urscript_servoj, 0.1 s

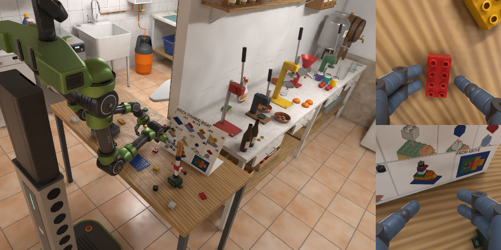R joints -9 2 96 11 -61 93, 607 -192 125, 52 -42 -74, -27 -91 33, 51, tips 0 -34 146, 12 33 147, -12 34 146. L joints -7 22 59 26 -48 138, 644 115 28, 0 1 -100, 79 -61 0, 44, tips 0 31 145, 12 -30 146, -12 -30 146. Torso joints 816. Base. Camera -440 -1040 1259, 66 48 -58, 64 -76 12
servoj([-0.1508, 0.0313, 1.6825, 0.1965, -1.0650, 1.6258]) # right
rq_move(152) # right
set_thumb([0.000, -0.034, 0.146]) # right
set_index([0.012, 0.033, 0.147]) # right
set_middle([-0.012, 0.034, 0.146]) # right
servoj([-0.1251, 0.3870, 1.0239, 0.4496, -0.8340, 2.4000]) # left
rq_move(166) # left
set_thumb([0.000, 0.031, 0.145]) # left
set_index([0.012, -0.030, 0.146]) # left
set_middle([-0.012, -0.030, 0.146]) # left
set_torso([0.816])
set_base([0.000, 0.000, 0.0000])

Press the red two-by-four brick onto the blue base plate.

servoj([-0.1505, 0.0327, 1.6798, 0.1971, -1.0644, 1.6252]) # right
set_index([0.012, 0.033, 0.146]) # right
servoj([-0.1251, 0.3907, 1.0097, 0.4549, -0.8231, 2.3921]) # left
rq_move(165) # left
set_thumb([0.000, 0.031, 0.146]) # left
set_base([0.000, 0.000, -0.0001])
